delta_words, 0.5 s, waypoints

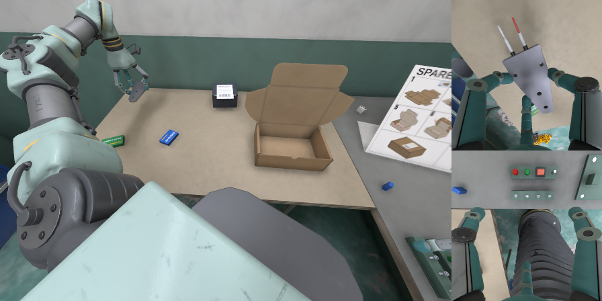R 445 333 30, 0 100 0, -56 0 -83, 142, tips 0 -82 146, 71 41 147, -71 41 147. L -388 358 618, 0 100 0, 99 0 11, 57, tips 0 46 146, 27 -17 145, -27 -16 145. Base. Head 34 52. Camera 482, 0 79 61, 100 0 0

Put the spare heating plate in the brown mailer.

R near 1 tipaway 0t500499501i499500500m500500500 L right 177 up 1 near 117 ccw 34 close 15t500470492i495520495m504518495 B500500500
